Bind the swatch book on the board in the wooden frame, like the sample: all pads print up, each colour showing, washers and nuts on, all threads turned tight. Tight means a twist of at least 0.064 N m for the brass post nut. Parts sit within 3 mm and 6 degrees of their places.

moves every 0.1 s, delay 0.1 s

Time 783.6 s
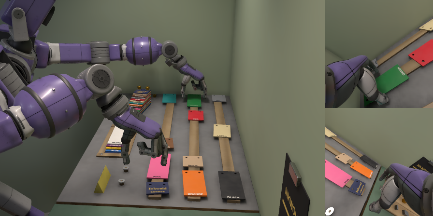C520 R489611453500600501600500493049t515503624i515590626m506544574r490540566e407580408 L532633638501600501400501507049t515497624i515410625m506456574r490460566e434587632

hold
hold
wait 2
L500507500499500500500t500495500i500505500
L500513500
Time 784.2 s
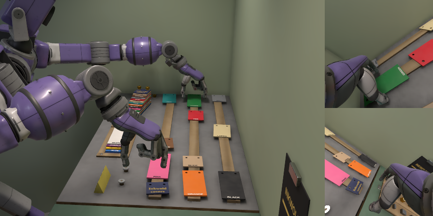C520 R489611451500600501600500493049t515503624i515590626m506544574r490540566e406581408 L532633638501600501400501507049t515497624i515410625m506456574r490460566e434587632

L500511500t500495500i500505500
Lt500496500i500505500
Lt500496500i500505500
Lt500496500i500505500
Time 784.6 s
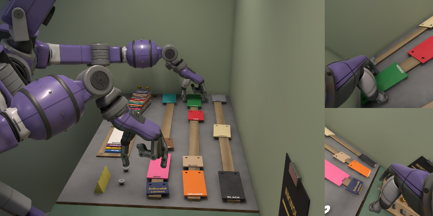C520 R489611451500600500600500493049t515503624i515590626m506544574r490540566e406581408 L532637638501600500400501507040t515492624i515416625m506456574r490460566e434589632

Lt500496500i500505500
L500499500t500499500i500502500
L500494500t500494500i500506500m500500499r500500499
L499487498t501489499i501511499m500500497r500500497
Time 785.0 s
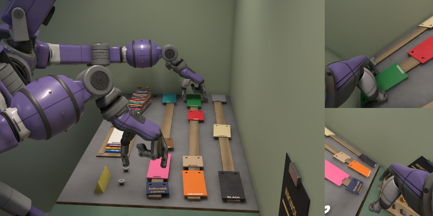C520 R489611451500600500600500493049t515503624i515590626m506544574r490540566e406581408 L532636638501600500400501507037t515490624i515419625m506456574r490460566e434589632

L494476493t501487499i501513499e493488511
L489467486t501486498i501514498m500500497r500500497
L482464478t500486499m500500497r500500497
R500500500 L477465470m500500497
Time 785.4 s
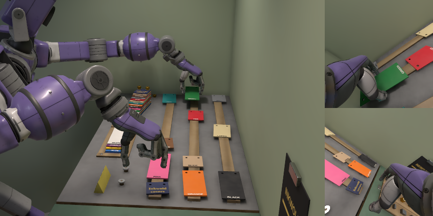C520 R489611451500600501600500493049t515503624i515590626m506544574r490540566e406581408 L529627635502600500400502507035t515488624i515420626m506456571r490460563e431584636

L472471465m500500497r500500497
L469479461
L468489459m500500497r500499497
L468496458e487498509
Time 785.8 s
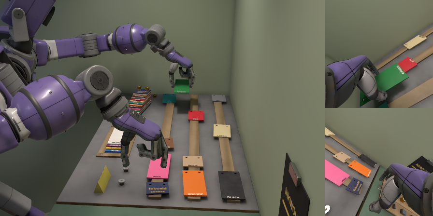C520 R489611451500600501600500493049t515503624i515590626m506544574r490540566e406581408 L517615618502600501400502507035t515488624i515421625m506456567r490460559e423581643

L467499457m500500497r500499498e490496507
L467499457
L467499457m500499498r500499498
L468500457
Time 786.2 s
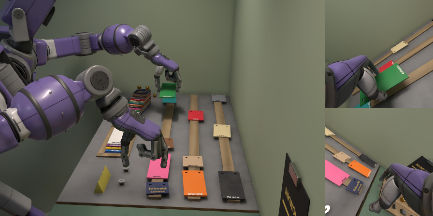C520 R489611451500600501600500493049t515503624i515590626m506544574r490540566e406581408 L503614600502600500400502507035t515488624i515421625m506456564r490459557e418580646

L467500457
L467499457
L468499457e513497491
L468499458e516496489
